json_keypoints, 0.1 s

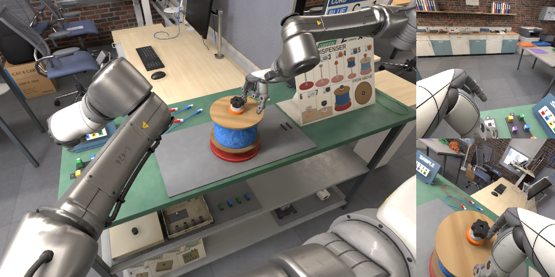R 581 91 1067, -1 14 -99, 99 16 1, 34, tips 13 17 134, 14 89 135, 7 47 80, -11 43 71. L 529 584 1165, 57 8 -82, 13 -99 0, 34, tips 13 -16 134, 17 -86 136, 7 -47 80, -11 -44 71. Base. Camera 30 444 1526, 68 -24 -69, -36 -93 -3
{"right": {"points": [582.1, 74.0, 1185.6, 554.2, 86.6, 1066.4, 608.0, 95.0, 1067.1], "thumb": [13.1, 17.4, 134.4], "index": [13.8, 89.0, 135.2], "middle": [7.0, 47.1, 80.3], "ring": [-10.6, 43.0, 71.3]}, "left": {"points": [459.8, 575.4, 1262.6, 532.0, 557.4, 1164.6, 525.2, 611.3, 1164.7], "thumb": [12.9, -15.8, 134.0], "index": [16.5, -85.8, 135.7], "middle": [7.0, -46.8, 79.8], "ring": [-11.1, -43.7, 71.0]}, "base": [0.0, 0.0, 0.000]}

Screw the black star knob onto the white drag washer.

{"right": {"points": [572.9, 96.0, 1185.3, 546.1, 107.3, 1066.2, 595.2, 117.2, 1066.6], "thumb": [13.3, 17.5, 134.4], "index": [15.5, 80.2, 134.7], "middle": [7.0, 47.1, 79.6], "ring": [-10.6, 43.0, 71.4]}, "left": {"points": [459.7, 575.4, 1262.2, 531.9, 557.2, 1164.2, 525.0, 611.6, 1164.4], "thumb": [13.0, -15.9, 134.0], "index": [16.5, -85.9, 135.7], "middle": [7.0, -46.8, 79.9], "ring": [-11.1, -43.5, 70.7]}, "base": [0.1, 0.1, 0.000]}
